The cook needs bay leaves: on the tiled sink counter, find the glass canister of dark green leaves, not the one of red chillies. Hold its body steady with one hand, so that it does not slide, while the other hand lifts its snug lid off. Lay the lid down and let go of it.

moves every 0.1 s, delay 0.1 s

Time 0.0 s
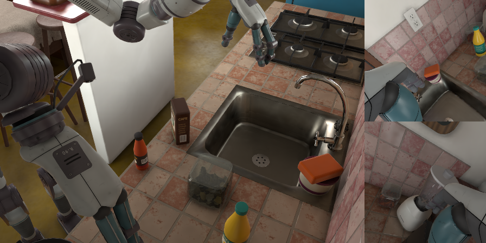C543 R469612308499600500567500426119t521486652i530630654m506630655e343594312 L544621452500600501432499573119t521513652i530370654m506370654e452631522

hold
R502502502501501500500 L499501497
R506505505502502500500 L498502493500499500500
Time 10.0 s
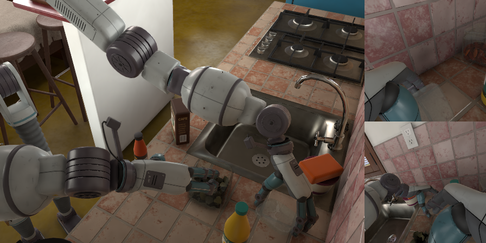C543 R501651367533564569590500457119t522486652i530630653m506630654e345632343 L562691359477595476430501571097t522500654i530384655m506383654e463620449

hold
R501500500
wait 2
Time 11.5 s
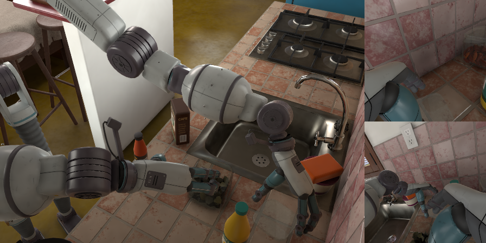C543 R502651366533564569590500457119t522486652i530630653m506630654e346631343 L562686359477595477429500571119t521511652i530374655m506369654e463621450

L500457500
L500457500
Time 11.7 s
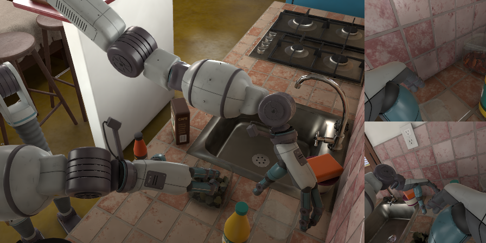C543 R501651367533564569590500457119t522486652i530630653m506630654e346631343 L562678359477595477429500571119t521513652i530370653m506369654e463621452

L499463501
L500474500
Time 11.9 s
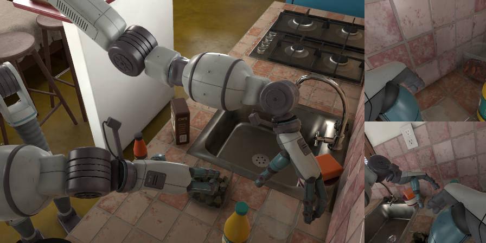C543 R501651367533564569590500457119t522486652i530630653m506630654e346631343 L562670359477595477429500571119t521513652i530370654m506369654e463621453

R500500500 L500483500
L500492499
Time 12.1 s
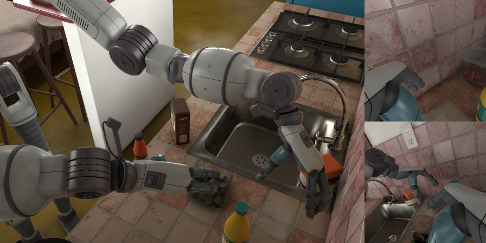C543 R501651367533564569590500457119t522486652i530630653m506630654e346631343 L562665359477595477429500571119t521513652i530370654m506369654e464621454

L500497500
hold
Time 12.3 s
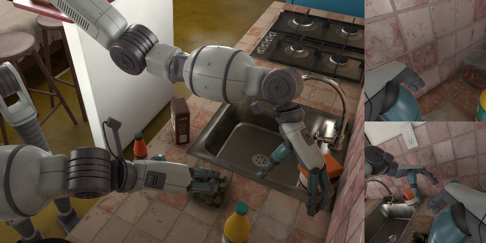C543 R501651367533564569590500457119t522486652i530630653m506630654e346631343 L562663359477595477429500571119t521513652i530370654m506369654e464621454

hold
hold
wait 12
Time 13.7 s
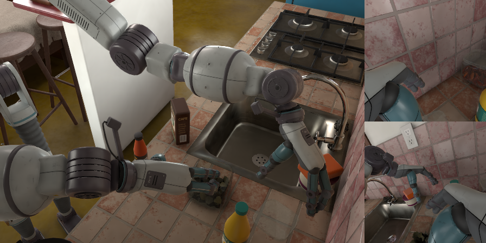C543 R501651367533564569590500457119t522486652i530630653m506630654e346631343 L562663359477594477430500571119t521513652i530370654m506369654e464621454

done
